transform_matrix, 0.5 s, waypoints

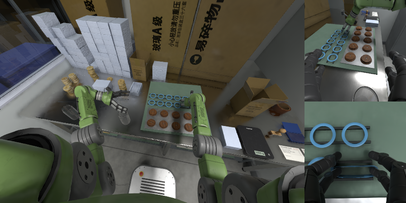R 681 -225 795, 50 0 -87, 0 -100 0, 51, tips 19 -34 147, 18 34 147, -18 37 147, -18 -37 147. L 505 239 977, 15 -90 -40, -99 -17 0, 126, tips 19 73 146, 18 -73 147, -18 -73 147, -18 73 147. Base. Camera 108 10 1523, 61 8 -79, 13 -99 0
right matrix: 0.865 -0.003 0.501 0.681 -0.003 -1.000 -0.001 -0.225 0.501 0.000 -0.865 0.795; gripper: 0.051; thumb: 0.019 -0.034 0.147; index: 0.018 0.034 0.147; middle: -0.018 0.037 0.147; ring: -0.018 -0.037 0.147
left matrix: 0.063 -0.986 0.154 0.505 -0.400 -0.166 -0.901 0.239 0.914 -0.005 -0.405 0.977; gripper: 0.126; thumb: 0.019 0.073 0.146; index: 0.018 -0.073 0.147; middle: -0.018 -0.073 0.147; ring: -0.018 0.073 0.147
base: 0.000 0.000 0.000

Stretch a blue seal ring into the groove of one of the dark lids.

right matrix: 0.824 0.371 0.429 0.631 0.334 -0.929 0.163 -0.239 0.459 0.009 -0.888 0.828; gripper: 0.059; thumb: 0.019 -0.038 0.147; index: 0.018 0.038 0.147; middle: -0.018 0.047 0.147; ring: -0.018 -0.048 0.147
left matrix: 0.063 -0.986 0.154 0.505 -0.399 -0.166 -0.902 0.240 0.915 -0.005 -0.404 0.978; thumb: 0.019 0.073 0.147
